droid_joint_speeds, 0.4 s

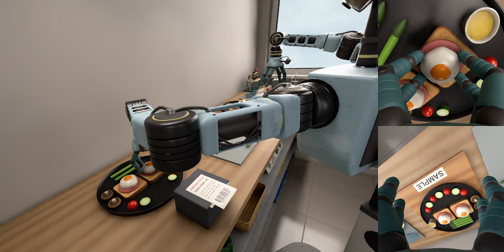R joints 117 31 -105 65 -69 99 122, 564 -215 219, 0 0 -100, 0 100 0, 112, tips 19 -66 131, 19 66 131, -19 66 131, -19 -66 131. L joints 81 99 -85 97 -89 86 -110, 361 550 37, 0 0 -100, -31 -95 0, 44, tips 19 29 131, 19 -31 131, -19 -30 131, -19 29 131. Torso joints 647. Base. Camera -210 573 418, 87 -30 -39, -35 -93 -8

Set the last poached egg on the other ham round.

[0.00, 0.00, 0.00, 0.00, 0.00, 0.00, 0.00, 0.00, 0.000, 0.000, 0.000, 0.000, 0.000, 0.000, 0.000, 0.000, 0.000, 0.000, 0.000, 0.000, 0.00, 0.00, 0.00, 0.01, 0.00, 0.01, 0.01, 0.60, 0.000, 0.010, 0.000, 0.000, -0.014, 0.002, 0.000, -0.014, 0.002, 0.000, 0.013, 0.002, 0.000, 0.000, 0.000, 0.000]
